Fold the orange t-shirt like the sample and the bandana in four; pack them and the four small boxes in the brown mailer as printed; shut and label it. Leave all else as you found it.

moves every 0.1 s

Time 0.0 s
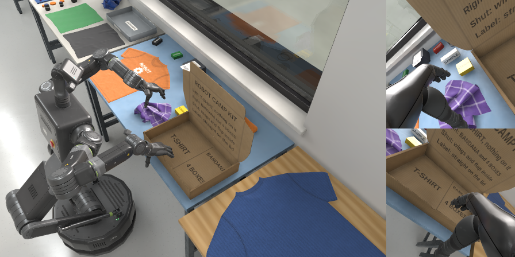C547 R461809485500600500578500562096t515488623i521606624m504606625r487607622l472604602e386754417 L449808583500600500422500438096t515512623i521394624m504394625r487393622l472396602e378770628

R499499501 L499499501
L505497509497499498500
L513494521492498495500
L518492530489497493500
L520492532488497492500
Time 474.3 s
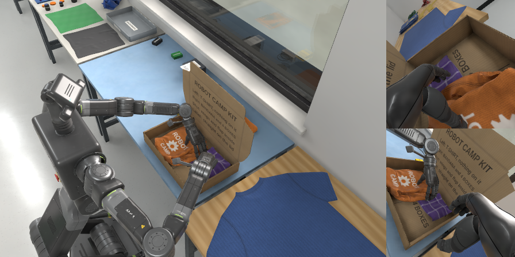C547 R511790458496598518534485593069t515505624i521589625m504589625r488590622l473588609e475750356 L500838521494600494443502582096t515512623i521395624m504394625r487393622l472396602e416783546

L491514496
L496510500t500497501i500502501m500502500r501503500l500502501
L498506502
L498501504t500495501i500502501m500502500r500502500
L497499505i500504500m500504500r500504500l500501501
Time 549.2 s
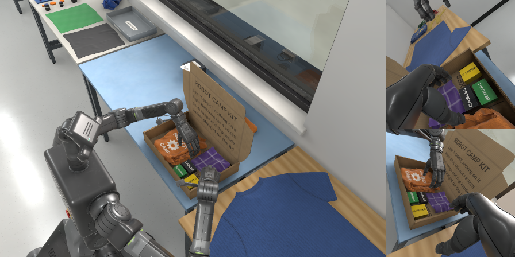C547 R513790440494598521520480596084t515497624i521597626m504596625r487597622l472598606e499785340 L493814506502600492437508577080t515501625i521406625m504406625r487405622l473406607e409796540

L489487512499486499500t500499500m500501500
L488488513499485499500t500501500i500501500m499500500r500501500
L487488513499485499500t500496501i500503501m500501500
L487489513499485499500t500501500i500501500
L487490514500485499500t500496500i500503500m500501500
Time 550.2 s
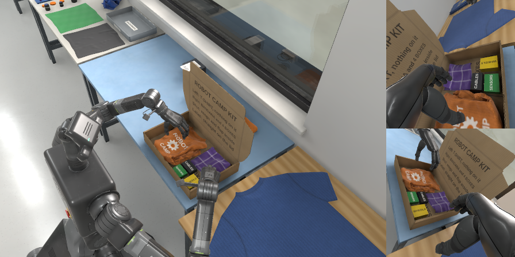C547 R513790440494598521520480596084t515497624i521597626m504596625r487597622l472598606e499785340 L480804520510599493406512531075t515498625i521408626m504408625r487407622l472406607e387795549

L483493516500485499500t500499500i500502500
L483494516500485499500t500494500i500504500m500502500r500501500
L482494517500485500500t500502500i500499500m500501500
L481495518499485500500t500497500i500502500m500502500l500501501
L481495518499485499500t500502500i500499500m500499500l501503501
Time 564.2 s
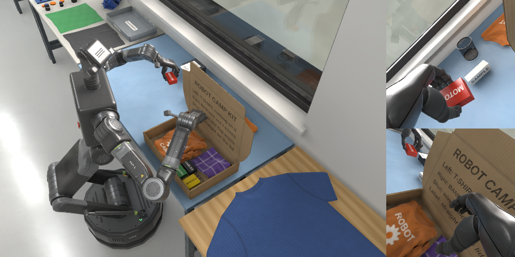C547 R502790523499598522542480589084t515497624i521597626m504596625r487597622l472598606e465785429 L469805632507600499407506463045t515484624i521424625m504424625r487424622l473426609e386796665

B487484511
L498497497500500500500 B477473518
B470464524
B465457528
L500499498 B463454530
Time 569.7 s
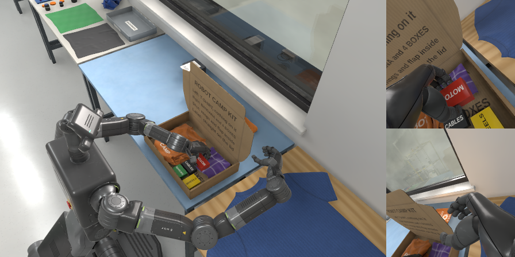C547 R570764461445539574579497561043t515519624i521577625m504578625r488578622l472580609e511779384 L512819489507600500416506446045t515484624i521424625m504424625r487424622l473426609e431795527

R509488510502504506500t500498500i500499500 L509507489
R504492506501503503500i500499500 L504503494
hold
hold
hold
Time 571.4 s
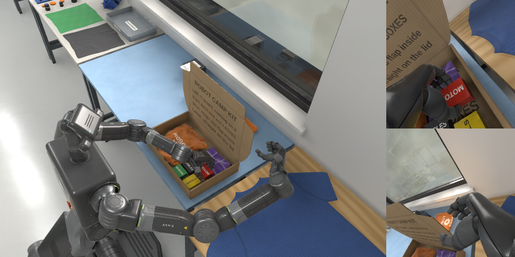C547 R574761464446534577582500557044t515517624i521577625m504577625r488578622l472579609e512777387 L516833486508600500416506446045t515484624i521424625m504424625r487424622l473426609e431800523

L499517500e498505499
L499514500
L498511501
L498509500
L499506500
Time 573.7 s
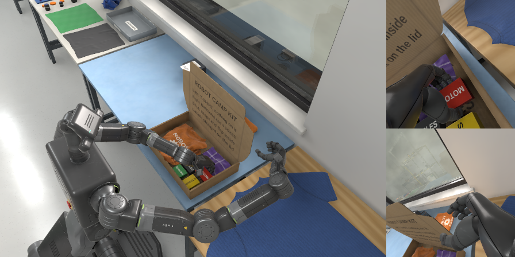C547 R573761464446534577582500557044t515517624i521577625m504577625r488578622l472579609e512777387 L517841487500600495416497446054t515489625i521419625m504420625r487420622l473422609e430802521

L501494502492500511500l500495500e512478500
L501494502493501510500r500499500e511478500
L500495501493501509500e510480499
L498496499496500506500e506486500
L495498498e503492502
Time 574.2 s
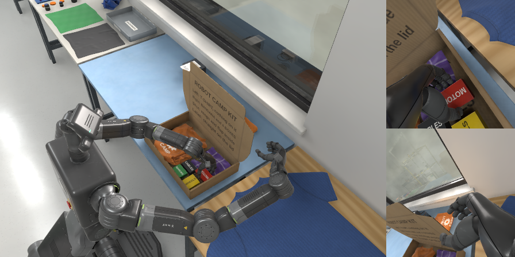C547 R574761464446534577582500557044t515517624i521577625m504577625r488578622l472579609e512777387 L517839487483597483418477448054t515488625i521419625m504420625r487418622l473417609e435792522

L493499497e500495504
L492498496e499496504
L492498495e499498503
L493499496e499500501
L495499498
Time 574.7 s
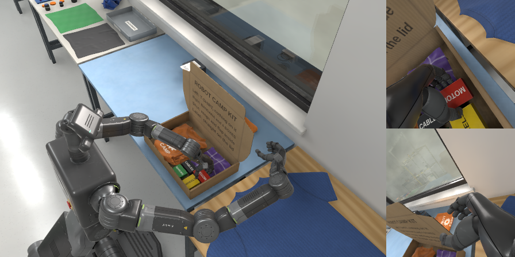C547 R573761464446534577582500557044t515517624i521577625m504577625r488578622l472579609e512777387 L514839485483597483418476448054t515488625i521419625m504419625r487418622l473417609e435791524

hold
hold
hold
L500493501m500499500l499499500
L501486501t500501500i500499500m500498500r500499500l499498500
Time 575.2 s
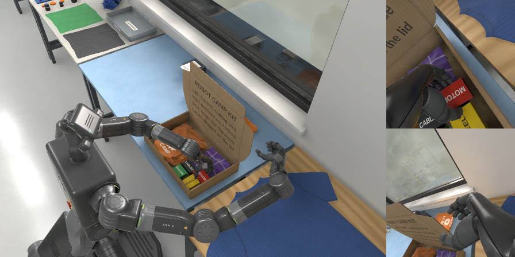C547 R574761464446534577582500557044t515517624i521577625m504577625r488578622l472579609e512777387 L513838485483597483418476448054t515488625i521419625m504419625r487418622l473417609e434791524

L501478502500500499500
L499472502501500497500l500499500
L496467503504500493500
L492464504507500490500
L488463507508500489500
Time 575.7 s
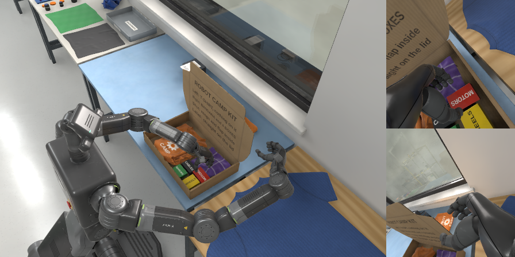C547 R574761464446534577582500557044t515517624i521577625m504577625r488578622l472579609e512777387 L513823486492599488416487447056t515489625i521418625m504418625r487418622l472415609e434785528

L486466509508500489500e493485517
L486472510506500490500
L485477511504501492500t500499500m500501500l500501500
L485480514502503495500
L485482516499504497500m500500501
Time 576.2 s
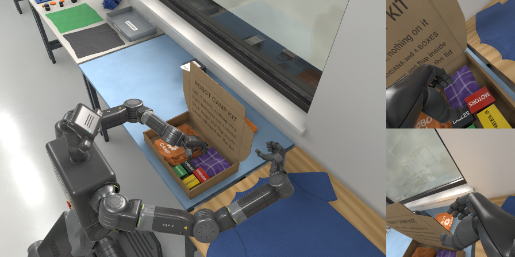C547 R574761464446534577582500557044t515517624i521577625m504577625r488578622l472579609e512777387 L507809492509600498415507448055t515488625i521418625m504418625r487418622l472416609e428780538

L484484517497504498500m500500501
L482485518497504499500r500501500
L481485521497504499500i500501500m500501500
L480485522497504498500l500501500e474495523
L478487524497504498500t500499500
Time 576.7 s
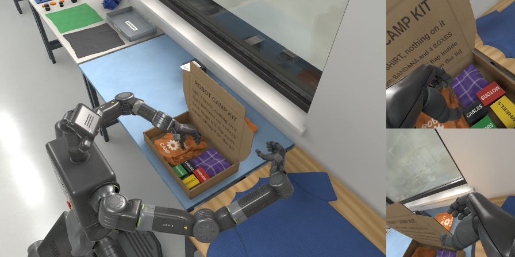C547 R574761464446534577582500557044t515517624i521577625m504577625r488578622l472579609e512777387 L498801502512599492411507454054t515488625i521419625m504418626r487418622l473416609e417778549

L477487526497504498500
L476488527497504498500m500501500
L475489529498504498500r500501500
L474491531498504499500t500495500i500503500m500502500
L473492532497505499500t499500500i501500500m500501500l500501500
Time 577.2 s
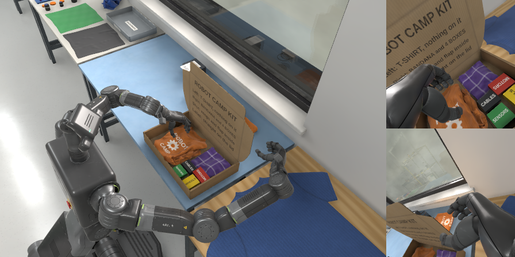C547 R573761464446534577582500557044t515517624i521577625m504577625r488578622l472579609e512777387 L485795517515598487408508461052t516486625i521420625m504420626r487419622l473417609e397778560

L471493533497505498500t499500500i500501500
L471494534497504498500
L472496534497503498500e453496509
L474497531498503498500r500501500
L479498525498503499500
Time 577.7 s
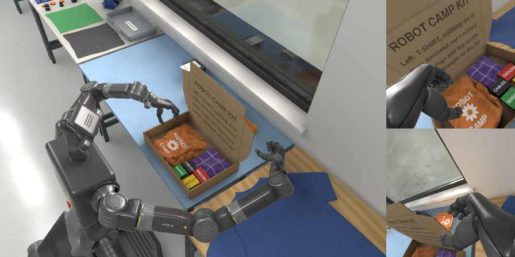C547 R573761464446534577582500557044t515517624i521577625m504577625r488578622l472579609e512777387 L471793534517597481406510467051t515486625i521421625m504420626r487419622l473418609e372778566

L485498518
L492499509t500499500
L497500502500500500500
hold
hold
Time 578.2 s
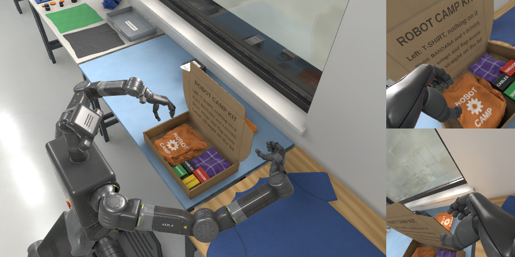C547 R573761464446534577582500557044t515517624i521577625m504577625r488578622l472579609e512777387 L467793539517596479406510469050t515486625i521421625m504420626r487420622l473418609e366777566

L499498500
hold
R499496501 L497498504499500499500
R499490503500500499500 L492497511497499498500
R497483506 L487495520495497497500
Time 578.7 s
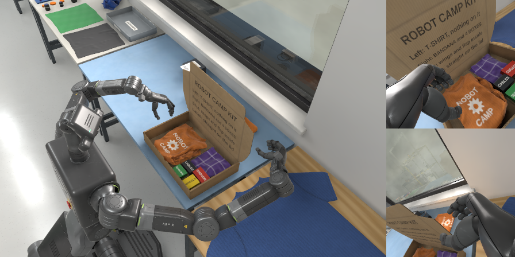C547 R574759465446535577582500557044t515517624i521577625m504577625r488578622l472579609e512776388 L465792542519595477406511467050t515486625i521421625m504420626r487420622l473418609e363777566

R496477509500500498500 L482493530494495496500
R496473512500500498500m500499500 L480491536492495494500
R496472515499500498500 L479490541490494494500
R495475515499500497500 L481490542490494494500
R495476515 L483490542490494493500
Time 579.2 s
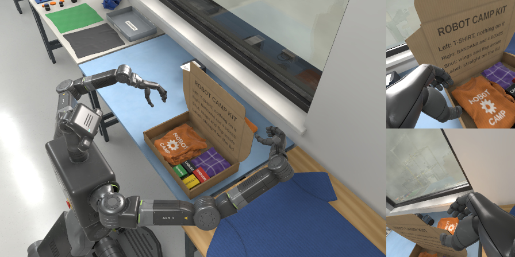C547 R572746472448538576582497558044t515517624i521577625m504576625r488578622l472579609e513767394 L456787562532588465411514456050t515486625i521421625m504420626r487420622l473418609e346774564

R495480515500501498500t500503500i500499500r500499500 L486490539489493493500
R494482515500500497500t500507500i500496500m500499500 L489490536489493493500
R493485515500500497500t499500500i500499500 L493491531490494493500
R492487515500500498500t500498500 L497491529490494493500
R492490515499500498500r500499500l500499500 L501491525490493494500e503500501
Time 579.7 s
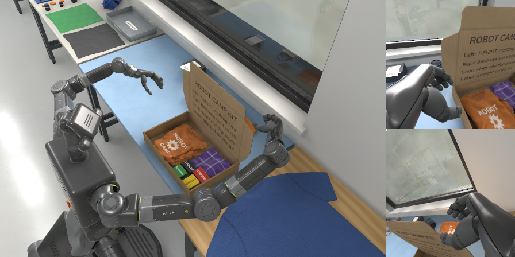C547 R568738481449540576582494557041t515519624i521575625m504575625r488577622l472579609e513762400 L453782580547574453419515443050t515486625i521421625m504420626r487420622l473418609e340774562

R492492514499500497500 L506491520490493494500
R491494514 L509491516490494493500
R491497515500501498500e500501502 L511492516489493493500
R490501515t500502500i500499500l500499500 L513492517489493493500
R489505515t500507500i500497500m500499500 L515492517490493493500
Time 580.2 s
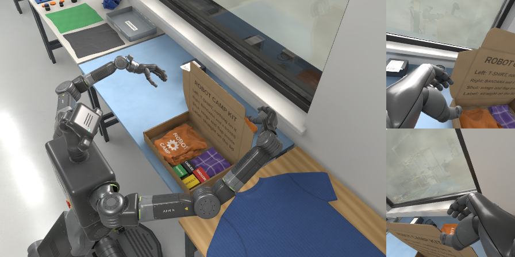C547 R564737489451543576582492557041t515519624i521575625m504575625r488576622l472578609e513762402 L459778590562558446429512431050t515486625i521421625m504420626r487420622l473418609e345776563

R488509516t500502500i500499500m499500500r500499499 L518492517489493493500
R488510517t500505500i500497500m500498500 L519492518489493493500
R488511516t500498500i500500501r500498500l501498500 L520493519490493493500
R487509516i500500501 L521493519490493493500
R488509516t500498500i500500499 L521493519490493493500
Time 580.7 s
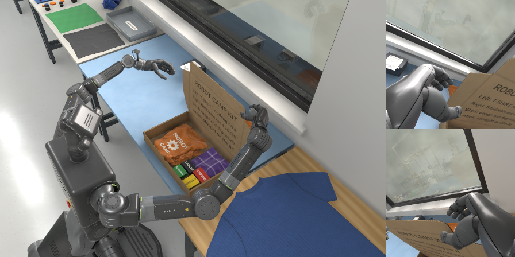C547 R558743499451543576582492557037t515521624i521573626m504573625r488574622l473576609e513768404 L470774601575538445439505421050t515485625i521421625m504420626r487420622l473418609e357781565

R490507514i500499499r500499500l500499500 L520494517491494494500
R491506511m500499500 L518495513492495495500
R493504508 L514495509494496496500
R495502504 L508496505497497497500
L503497502
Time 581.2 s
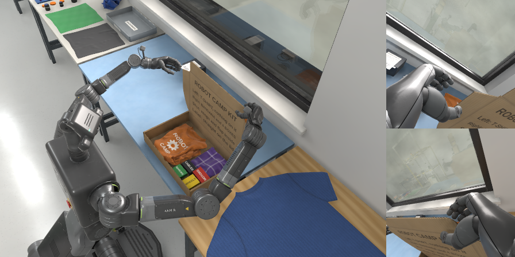C547 R554746504451543576582492557036t515521624i521572625m504572625r488573622l473575609e512771406 L478771607581526447445500416050t515485625i521421625m504420626r487420622l473418609e367783565

R499499499
hold
hold
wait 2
R500499497 L500498497
R500499496
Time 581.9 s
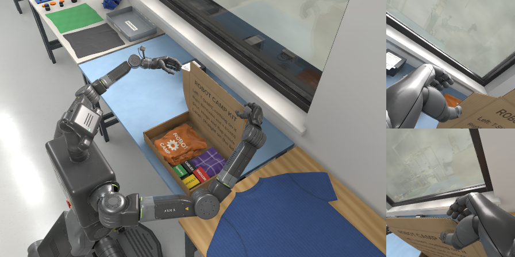C547 R554746504451543576582492557036t515521624i521572625m504572625r488573622l473575609e512771406 L478771607581526447445500416050t515485625i521421625m504420626r487420622l473418609e367783565

hold
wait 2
Rt500505500i500496500m500496500r500495500l500495500
Rt500509500i500491500
Rt500504500i500496500m500496500r500495500l500495500
Rt500503500i500496500m500496500r500495500l500495500
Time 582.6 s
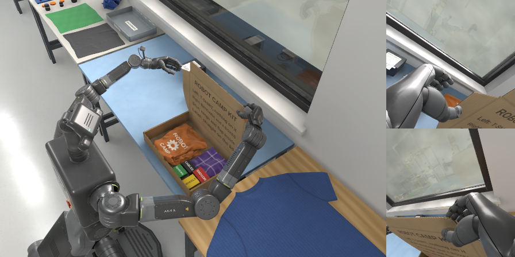C547 R554746504451543576582492557024t515527624i521566625m504568625r488568622l472570609e512771405 L478771607581526447445500416050t515485625i521421625m504420626r487420622l473418609e367783565

Rt500503500i500497500m500496500r500495500
Rt500499500i500501500m500501500r500497500l500497500
Rt500508498i500497499m500499499
Rt500501500i500499500m500498500
Rt500506499i500497500m500498500
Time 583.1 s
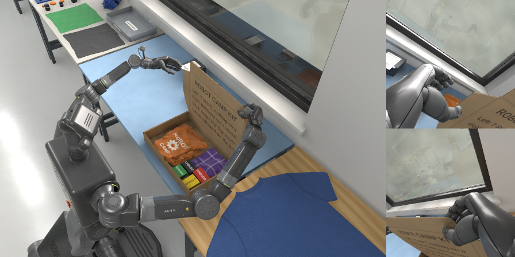C547 R554746504451543576582492557017t515532623i521563625m504565624r488564622l472566609e512771405 L478771607581526447445500416050t515485625i521421625m504420626r487420622l473418609e367783565

Rt501513496i500493498m500497499
Rt500499501i500500501m500499501
Rt500501500i500499500m500499500
Rt500506498i500496499m500497499r500494500l500495500
Rt502522491i499488495m500493497r500493500l500494500
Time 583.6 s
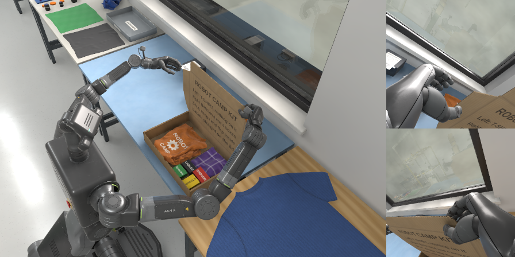C547 R554746504451543576582492557008t516538622i521559624m504562624r488563622l472565609e512771405 L478771607581526447445500416050t515485625i521421625m504420626r487420622l473418609e367783565

Rt499496502i500501501m500500501r500498500l500498500
Rt499489504i500505502m500499502r500496500l500496500
Rm500499502r500495500l500495500
Rt500494501m500496500
Ri500501500m500495500r500495500l501494500
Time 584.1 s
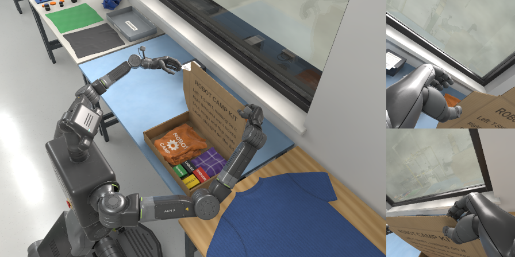C547 R554746504451542576582492557012t515532625i521562625m504558625r488555622l472557609e512771405 L478771607581526447445500416050t515485625i521421625m504420626r487420622l473418609e367783565

Rm500495500
Rm500495500
Rt500504500i500499500m500499500r500501499l500501500
Rt502517495i500492497m500497498
Rt503528489i499485495m500494496r500501500
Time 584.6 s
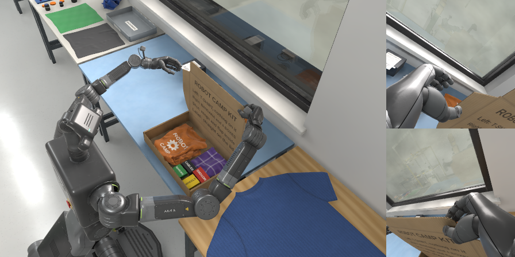C547 R554746504451543576582492557004t515537624i521560625m504553625r488553621l473554609e512771405 L478771607581526447445500416050t515485625i521421625m504420626r487420622l473418609e367783565

Rt500498501i500500501m500500501r500498500l500499500
Rt500497501i500505502m500499500r500499500l500500499
Rt501510496i500499499m500496498r500497499
Rt503525488i500489495m500493496l500501500
Rt503529485i500486494m501492495r500497499
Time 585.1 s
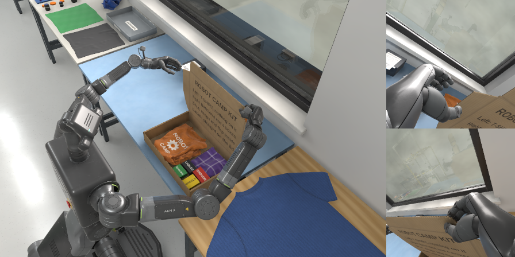C547 R554746504451543576582492557000t516541622i520555623m504553625r487552622l473554609e512771405 L478771607581526447445500416050t515485625i521421625m504420626r487420622l473418609e367783565

Rt503526487m501491496r501495498
hold
Rl500499500
Rm500490495 L499498498
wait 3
R498498497504500495500
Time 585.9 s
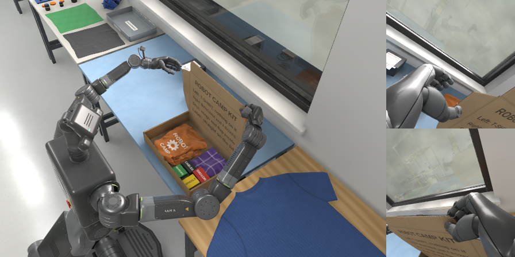C547 R554746504452543577582490557000t516542622i521555623m503553625r488552622l472554609e512772405 L478771607581526447445500416050t515485625i521421625m504420626r487420622l473418609e367783565

R497498496507500491500
R495499495508500488500
R494499495509500487500
R494499494510500487500m502491495r500499499
R494500494510499487500
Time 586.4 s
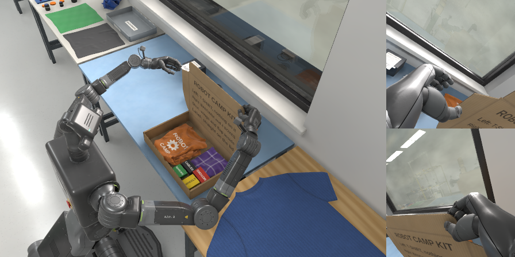C547 R552746502461540583576463553000t517543622i521557624m504552625r488549620l472554609e511781401 L478771607581526447445500416050t515485625i521421625m504420626r487420622l473418609e367783565

R493501494509500487500i499486494e496518492
R493501494509500487500e496518493
R493502495510499486500t500523488i498485493m500492496r500499500e494520497 Le500497501
R494502495510499486500e493521502
R494503495509500487500t499523488i499482492
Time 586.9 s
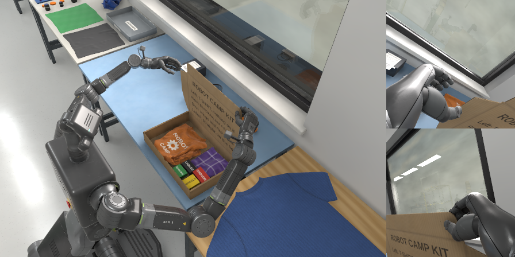C547 R549747500470533590563437544000t518544621i519559624m504550624r488548620l472554609e509791398 L478771607581526447445501416050t515485625i521421625m504420626r487420622l473418609e366782565

R495505496508500489500
R495506496508500489500
R496507496508499489500t497522489i500480492r500499500l500499500
R496507497507499489500
R497508498506500491500t495520490i499478491
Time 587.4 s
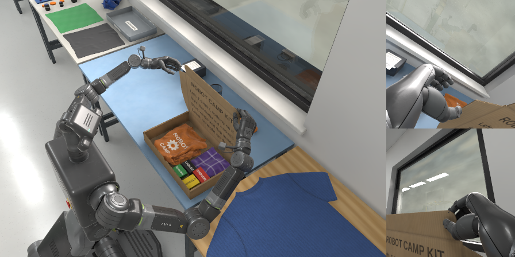C547 R547748498476525594549419534000t522546621i523561625m504549623r488547620l472553609e504801401 L478771607581526447445501416050t515485625i521421625m504420626r487420622l473418609e366782565

R498507499503500494500
Rt492520489i497476489m501496498r500501500
Rt490520489i495477490
hold
Rt492516492r500499500
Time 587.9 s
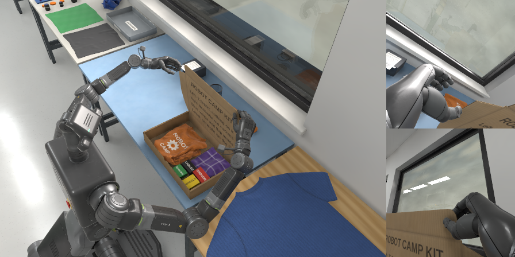C547 R547749498477524594545417532000t522548620i516559624m505549624r488548620l472553609e503803402 L478771607581526447445500416050t515485625i521421625m504420626r487420622l473418609e367782565

R500504500501499500500t495508497i503490497m500498499r500499500 L500498498
R500505501t500499500i499500500m499500500r500500499
R501506501501499500500i499501500m500501500r500502500l500501500
R501506501501499500500t499500500i499498500m500499500r500501500
R501504501502499500500t498499500i500499499m500500499r500501501
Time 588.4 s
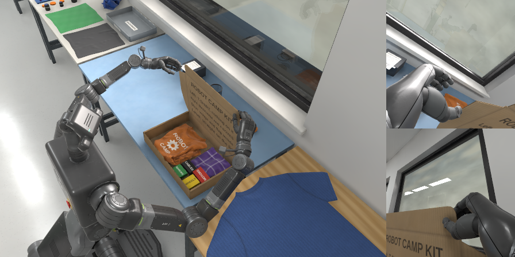C547 R548750499476522595544416531000t524548620i515562625m504550624r488548620l472554609e502805404 L478771607581526447445500416050t515485625i521421625m504420626r487420622l473418609e367782565

R500503500502499500500m500501500l500501500
R500504500502499500500t497490501i499505499m500508500r500508500l500506500
R501503500502498500500t493482503i501509500m500511501r500511501l500512500
R501502500502498500500t492482503i503507500m500508500r500512501l500510500
R501501499502499499500t495488503i502506501m500508502r500509501l500507500
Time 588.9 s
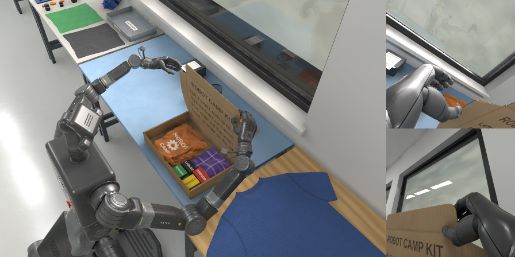C547 R548752500474518595543415529019t517531623i517570624m504560624r488561621l472565609e501806407 L478771607581526447445500416050t515485625i521421625m504420626r487420622l473418609e366782565

R500501499502499499500t498492501i503506501m500510501r500510500l500508500
R500501499502499500500t499494501i502507501m500511501r500510501l500508500
R501502500502499500500t499494500i503507500m500508500r500508500l500508500
R501502500502499500500t499495500i502505500m500506500r500506500
R500501499503499498500t500494500i501505500m500505500r500506500l500506500
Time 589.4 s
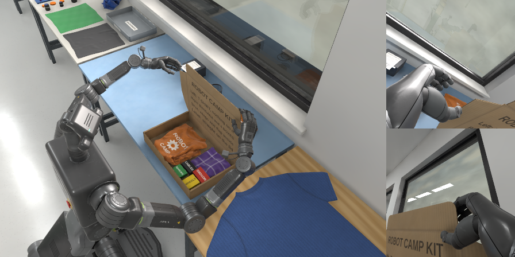C547 R549753500472515595542413526040t515521624i521580625m504573625r488573621l472575609e500807410 L478771607581526447445500416050t515485625i521421625m504420626r487420622l473418609e366782565

R500502499504498495500m500505500r500505500l500504500
R501503499505498494500t500494500i500505500m500506500r500506500l500506500
R500503499505498494500i500504500m500505500r500505500l501504500
R500503499505499494500t500493500i500508500m500506500r500506500l500506500
R500503499505499494500i500507500l501505500
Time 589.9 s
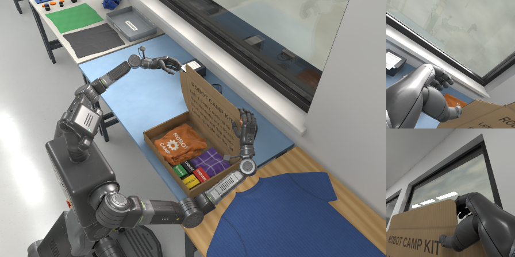C547 R549755500471510595532407519057t515513624i521589625m504582625r488582621l472584609e498807415 L478771607581526447445500416050t515485625i521421625m504420626r487420622l473418609e366782565

R500503498505499494500t500494500i500508499m500505500r500505500l500506500
R500503499505498495500t500495500i500507499m500504500
R501503499504498495500t500493500i500508499m500506500r500506500
R500503499504498495500i500507500r500503500l500503499
R500503499504499495500t500494500i500503500m500506500r500506500l500505498
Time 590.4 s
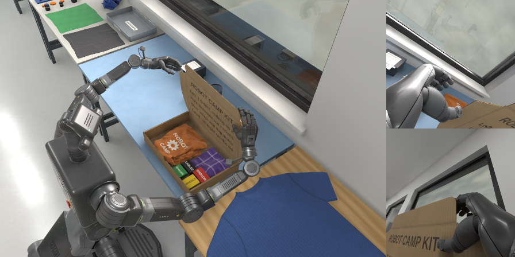C547 R549757501468505595522403512076t515504624i521602624m504589625r488589622l472590609e498805420 L478771607581526447445500416050t515485625i521421625m504420626r487420622l473418609e366782565

R500503499504499495500t500495500i500502501m500503500r500504500l500505498
R500502499505499494500t500494500m500506500r500507500l500506498
R500501499506500492500t499495500i501501500l500503499
R499500499506501491500t498496500i501498501l500502499
R499501499505501492500t496497500i502499500l500501499
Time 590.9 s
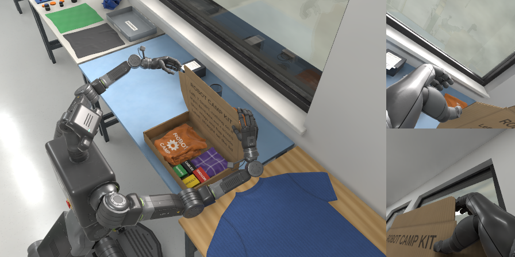C547 R549757500468500595510400503087t521498625i520604625m504596625r488596622l472595607e498801423 L478771607581526447445501416050t515485625i521421625m504420626r487420622l473418609e366782565

R499501500504502493500t495500500i501495501l500501500
R499502500504502494500m500499500r500499500l500501499
R498503500504502494500
R498503500505502493500t491502500i502497500
R499502501505502493500i503493500r500499500
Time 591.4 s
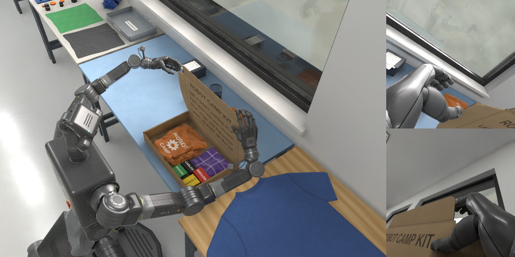C547 R549758500470496595501400496083t527499625i518600626m504595625r488595622l473596606e499799425 L478771607581526447445501416050t515485625i521421625m504420626r487420622l473418609e366782565

R499502501505502493500t489510501i503498501m501497500r500498500l500500501
R499502499505502493500t490523500i502493502m501493500l500499501
R499500498505502492500t491535497i502487502m500489499r500498500l500498501
R498499497506502492500t491535496i502483502m500491499 L499498498500500500500
R498499497506502493500i502484500m500494500r500498500l500498501 L499498498
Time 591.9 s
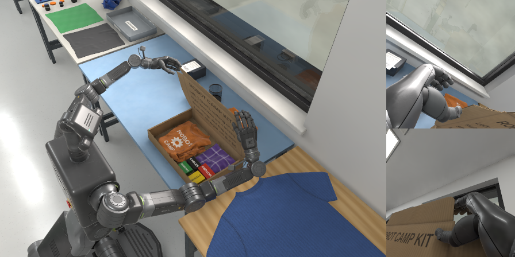C547 R549759500472493596490401490046t529524624i518589628m504584624r488593622l473594607e500796426 L478771607581526447445500416050t515485625i521421625m504420626r487420622l473418609e366782565

R499501498506502493500t489506499i503488498m500500501
R499501499506502493500t488495501i503494499m500503501
R499500499505502495500t487489501i503499499m500504500
Rt486486502i503502500m500504500
R499501499t485484502i503503500m500503500
